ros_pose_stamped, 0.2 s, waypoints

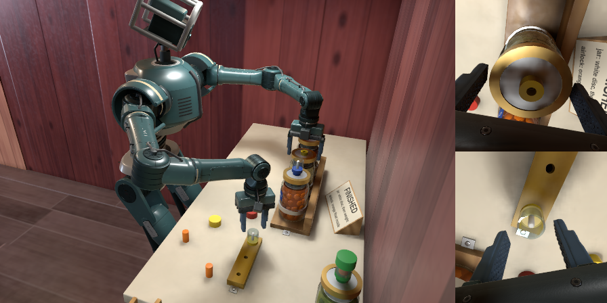R 452 -269 87, 1 1 -100, -83 -56 -1, 54. L 543 71 187, 0 1 -100, 100 -5 0, 99. Base. Camera 653 -1095 791, -29 83 -47, 94 34 2
right_pose: {position: {x: 0.4525, y: -0.2686, z: 0.0873}, orientation: {x: -0.882, y: 0.471, z: -0.001, w: 0.005}}
right_gripper: {position: 0.0540}
left_pose: {position: {x: 0.5428, y: 0.0715, z: 0.1873}, orientation: {x: -0.724, y: -0.689, z: -0.003, w: 0.001}}
left_gripper: {position: 0.0992}
base: {forward: 0.0000, left: 0.0000, turn_left: 0.000}

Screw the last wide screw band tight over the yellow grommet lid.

right_pose: {position: {x: 0.4525, y: -0.2686, z: 0.0872}, orientation: {x: -0.882, y: 0.471, z: -0.001, w: 0.004}}
left_pose: {position: {x: 0.5430, y: 0.0715, z: 0.1873}, orientation: {x: -0.730, y: -0.684, z: -0.003, w: 0.001}}
left_gripper: {position: 0.0819}
